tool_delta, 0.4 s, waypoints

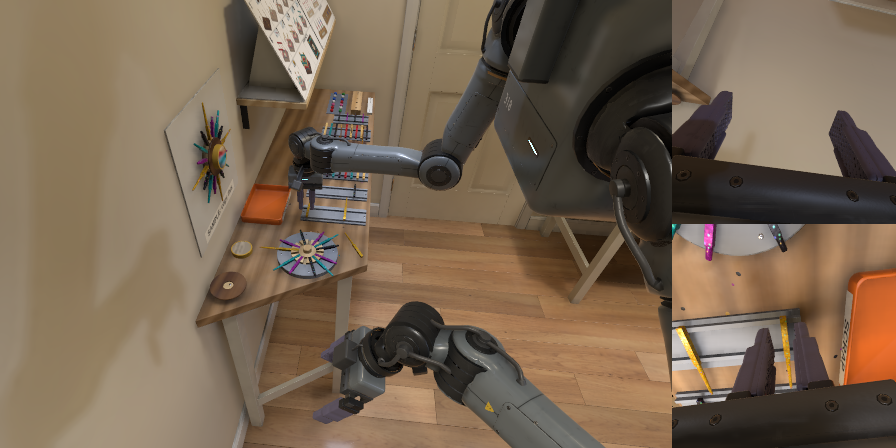R -66 735 910, 0 100 2, -100 0 1, 22. L 5 638 311, -56 83 5, -9 0 -100, 94. Base. Camera 794, 2 67 75, 100 -3 0

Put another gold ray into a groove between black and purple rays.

R471497496500502510500 L500500500 B500500500
